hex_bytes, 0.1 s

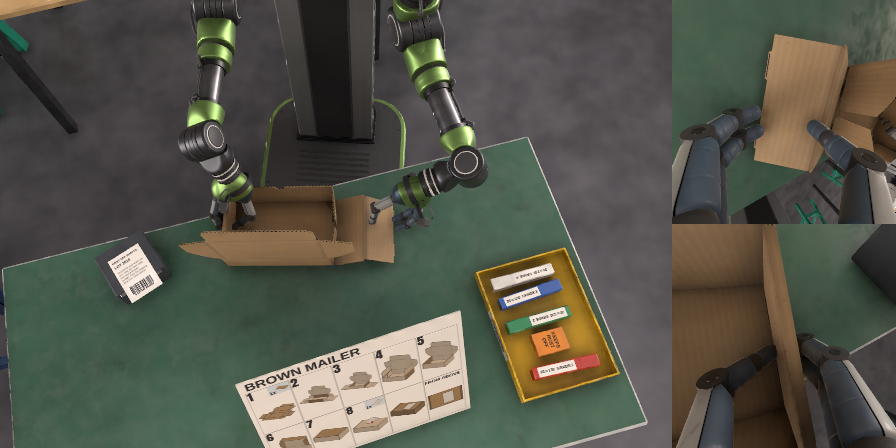R -307 1383 545, -21 87 -45, -98 -18 12, 3, tips 0 -14 141, 12 6 148, -12 5 148. L 57 1371 545, -47 86 -21, -86 -50 -9, 48, tips 0 34 145, 12 -33 146, -12 -30 147. Base. Camera 2210, -4 93 37, 100 4 0

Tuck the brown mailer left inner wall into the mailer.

800800800800800800FFF800800800800800800800800800800800800800800800C188008008008008008008008077E8800800800
